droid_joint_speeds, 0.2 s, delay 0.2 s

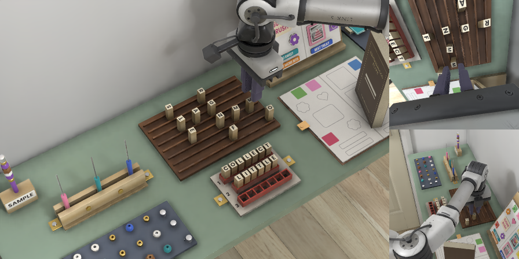R joints 50 99 -90 88 -80 90 -43, 798 -50 820, -1 0 -100, 99 -15 -1, 19. Torso joints 499. Camera 247 573 1769, 46 -40 -79, -67 -74 -2

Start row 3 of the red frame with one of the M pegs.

[0.00, -0.07, -0.07, 0.01, -0.07, -0.07, 0.00, 0.83, 0.000]
